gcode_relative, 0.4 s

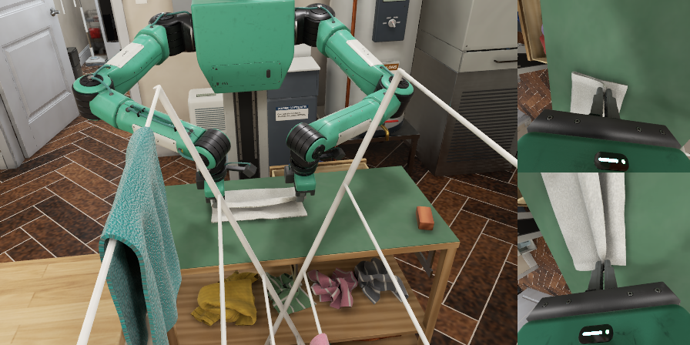R 585 -125 884, -32 -1 -95, 95 -2 -32, 4. L 592 98 885, -32 0 -95, 95 -2 -32, 5. Base. Camera 1498 -81 1531, -85 7 -53, 10 99 -4

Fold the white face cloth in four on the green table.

T1 G91 G1 X6.9 Y-0.2 Z-14.5 A0.0 B1.0 C0.0 S5.7
T2 G91 G1 X7.3 Y-0.2 Z-14.6 A-0.3 B1.6 C0.0 S4.0
